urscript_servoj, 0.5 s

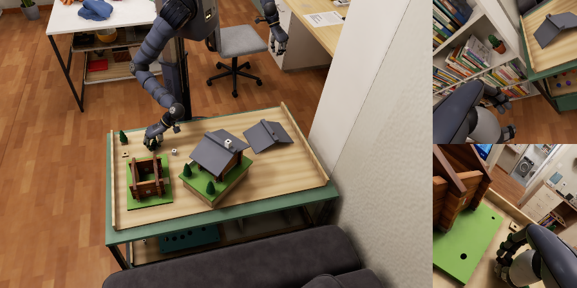R joints -38 12 30 108 -15 -97 118, 77 -543 41, -7 -16 -98, -75 -65 16, 11, tips 15 33 124, 24 60 126, 6 60 125, -10 41 59, -22 41 54. L joints 52 73 -79 130 42 -47 39, 419 220 217, 0 0 -100, -86 51 0, 24, tips 15 -27 124, 24 -66 125, 6 -66 125, -10 -40 66, -21 -39 60. Torso joints 793. Base. Camera 761 -1305 1144, -28 61 -74, 91 42 -1
servoj([-0.6645, 0.2163, 0.5192, 1.8899, -0.2679, -1.6946, 2.0596]) # right
rq_move(225) # right
set_thumb([0.015, 0.033, 0.124]) # right
set_index([0.024, 0.060, 0.126]) # right
set_middle([0.006, 0.060, 0.125]) # right
set_ring([-0.010, 0.041, 0.059]) # right
set_little([-0.022, 0.041, 0.054]) # right
servoj([0.9152, 1.2700, -1.3843, 2.2667, 0.7347, -0.8132, 0.6877]) # left
rq_move(192) # left
set_thumb([0.015, -0.027, 0.124]) # left
set_index([0.024, -0.066, 0.125]) # left
set_middle([0.006, -0.066, 0.125]) # left
set_ring([-0.010, -0.040, 0.066]) # left
set_little([-0.021, -0.039, 0.060]) # left
set_torso([0.793])
set_base([0.000, 0.000, 0.0000])

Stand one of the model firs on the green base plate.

servoj([-0.6648, 0.2153, 0.5184, 1.8890, -0.2676, -1.6934, 2.0604]) # right
rq_move(198) # right
set_thumb([0.015, 0.029, 0.124]) # right
set_index([0.024, 0.064, 0.126]) # right
set_middle([0.006, 0.065, 0.125]) # right
set_ring([-0.010, 0.041, 0.060]) # right
set_little([-0.021, 0.040, 0.055]) # right
rq_move(191) # left
set_little([-0.021, -0.039, 0.059]) # left
set_base([0.000, 0.000, -0.0004])
